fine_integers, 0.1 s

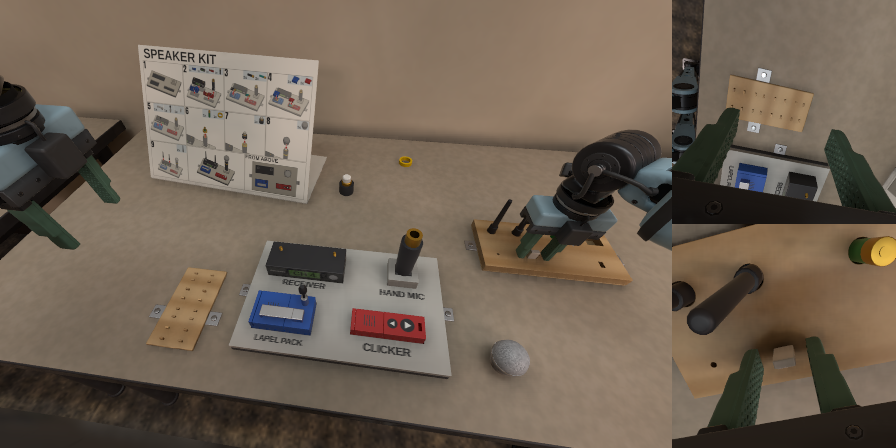R 575 -322 36, 0 0 -100, 0 -100 0, 35. L 415 360 212, 0 0 -100, 100 0 0, 69. Base. Camera 207 10 481, 66 9 -75, 13 -99 0
57460,-32199,3607,31413,67,-77,3545,41465,35964,21191,-22162,-22249,-21,6919,0,0,0

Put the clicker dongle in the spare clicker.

57451,-32203,3599,31424,66,54,45,41463,35968,21189,-22161,-22251,-21,6919,12,-7,2
